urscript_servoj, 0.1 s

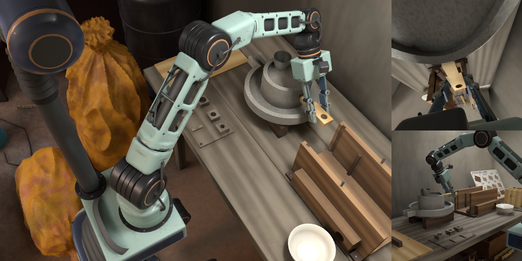R joints -23 41 -16 72 -21 76 -73, 606 -10 152, -1 -53 -85, 100 0 -1, 35. Torso joints 240. Base. Camera -54 -475 1070, 27 52 -81, 87 -49 -2
servoj([-0.4057, 0.7121, -0.2869, 1.2594, -0.3735, 1.3216, -1.2814])
rq_move(190)
set_torso([0.240])
set_base([0.000, 0.000, 0.0000])

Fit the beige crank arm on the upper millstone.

servoj([-0.4130, 0.7457, -0.2938, 1.2197, -0.3896, 1.3367, -1.2746])
rq_move(207)
